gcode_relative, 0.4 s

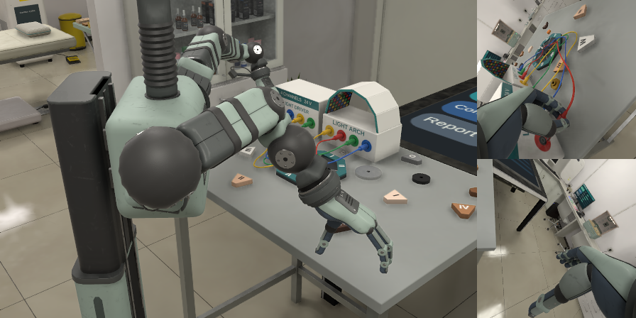R 377 -302 201, 0 0 -100, 95 -30 0, 81, tips 13 -10 103, 18 89 104, 3 90 105, -11 90 102. L 273 667 52, -5 11 -99, -59 80 12, 7, tips 13 -28 105, 20 -47 106, 5 -50 106, -8 -35 47. Base. Camera 223 -993 718, -2 89 -45, 100 1 -3

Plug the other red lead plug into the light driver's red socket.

T2 G91 G1 X4.3 Y0.4 Z-0.2 A2.3 B-2.7 C-3.3 S0.0
